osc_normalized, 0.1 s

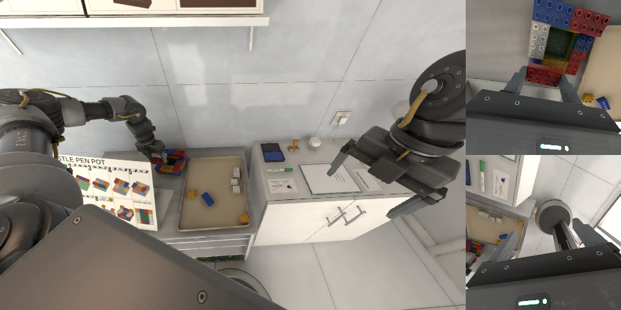R 381 -145 404, 0 0 -100, -51 -86 0, 110. L 449 577 103, 0 -1 -100, 23 -97 1, 62. Base. Camera 124 32 686, 63 27 -73, 39 -92 0

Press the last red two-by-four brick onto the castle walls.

[0.000, 0.000, 0.000, 0.000, 0.000, 0.000, -1.00, 0.003, 0.009, -0.023, 0.000, 0.000, 0.000, 0.06, 0.000, 0.000, 0.000]
